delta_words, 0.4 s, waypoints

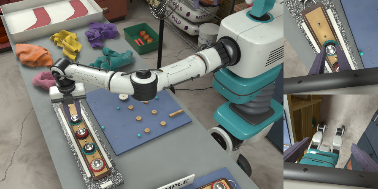R 331 643 1292, 6 95 -31, 84 12 54, 128. L -276 860 729, 0 100 0, 98 0 21, 29. Base. Camera 923, 0 71 71, 100 0 0

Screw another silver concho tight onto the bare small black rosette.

R left 1 tipaway 1 L right 0 cw 51 close 29 B499500500
